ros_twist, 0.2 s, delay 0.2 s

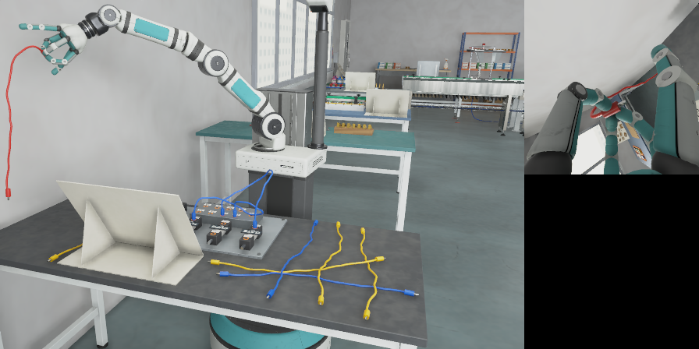R 714 -520 1454, 70 -50 -51, 34 86 -39, 11, tips 0 -14 132, 89 -29 145, 8 11 132, -8 11 132, -97 -31 142. Base. Camera 1771 751 1499, -87 -40 -29, -42 91 1

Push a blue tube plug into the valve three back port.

twist: {linear: {x: 0.024, y: -0.029, z: -0.015}, angular: {x: -0.04, y: -0.02, z: 0.00}}
gripper: {position: 0.000}
thumb: {thumb_x: 0.000, thumb_y: 0.000, thumb_z: 0.000}
index: {index_x: 0.000, index_y: 0.000, index_z: 0.000}
middle: {middle_x: 0.000, middle_y: 0.000, middle_z: 0.000}
ring: {ring_x: 0.000, ring_y: 0.000, ring_z: 0.000}
little: {little_x: 0.000, little_y: 0.000, little_z: 0.000}
cmd_vel: {linear: {x: 0.000, y: 0.000}, angular: {z: 0.00}}
